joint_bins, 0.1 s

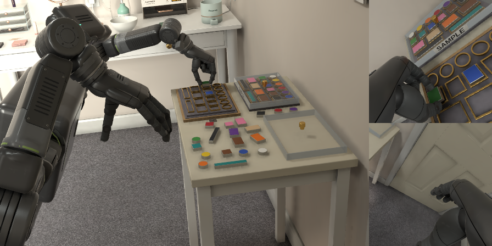R joints 164 76 -78 119 -72 111 -133, 368 -328 263, 0 0 -100, 100 0 0, 96, tips 15 -12 123, 21 106 124, 4 106 125, -13 107 122, -28 104 102. L joints 118 88 -83 104 80 -67 22, 542 481 43, 2 0 -100, -100 -8 -2, 12, tips 15 -27 125, 15 -63 126, 6 -45 63, -10 -43 56, -22 -41 51. Torso joints 73. Base. Camera 478 -1168 684, -1 90 -44, 100 -2 -8

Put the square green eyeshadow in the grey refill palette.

128 128 128 128 128 128 128 255 128 128 128 128 128 128 128 128 128 128 128 128 128 128 128 127 128 128 128 128 129 129 0 128 128 128 128 128 128 128 128 128 128 128 128 128 128 128 128 128 128 128
